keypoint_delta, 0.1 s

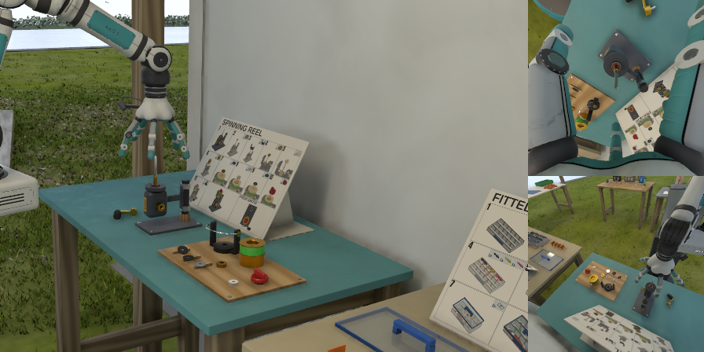R -278 439 1848, 0 100 0, 93 0 36, 158, tips 0 -90 147, 113 -37 129, 52 72 147, -53 72 147, -112 -37 129. Camera 655, 1 26 97, 100 -4 0

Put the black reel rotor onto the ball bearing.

R510500492510500503492500497t500512500i499500501m496495500r504494500l501500501
